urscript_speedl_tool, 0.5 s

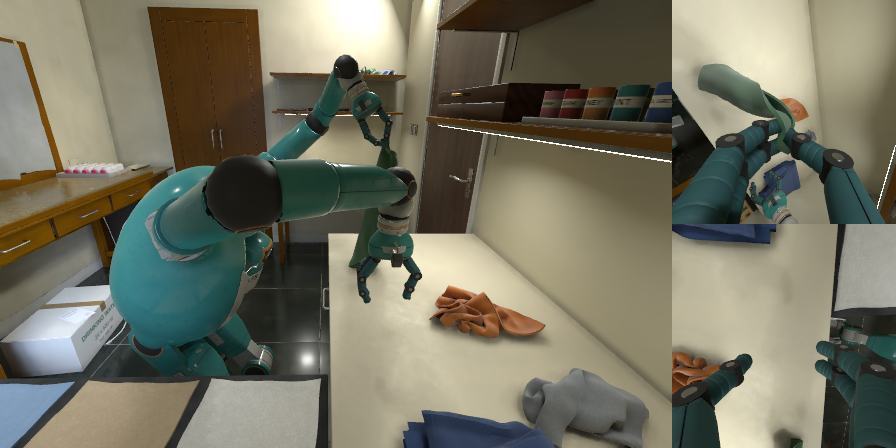R 114 369 557, 0 100 0, -100 0 -3, 69, tips 0 -44 145, 12 43 147, -12 42 147. L 146 91 945, 51 85 -16, 81 -53 -26, 0, tips 0 5 146, 12 -6 147, -12 -4 147. Base. Camera 1347, 0 36 93, 100 -1 0

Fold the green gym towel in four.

speedl(in_tool([0.000, 0.000, 0.000, 0.00, 0.00, 0.00]), a=5) # right
rq_move(113) # right
set_thumb([0.000, 0.000, 0.000]) # right
set_index([0.000, 0.000, 0.000]) # right
set_middle([0.000, 0.000, 0.000]) # right
speedl(in_tool([0.000, 0.000, 0.000, 0.00, 0.00, 0.00]), a=5) # left
rq_move(255) # left
set_thumb([0.000, 0.000, 0.000]) # left
set_index([0.000, 0.000, 0.000]) # left
set_middle([0.000, 0.000, 0.000]) # left
set_base([0.000, 0.000, 0.000])
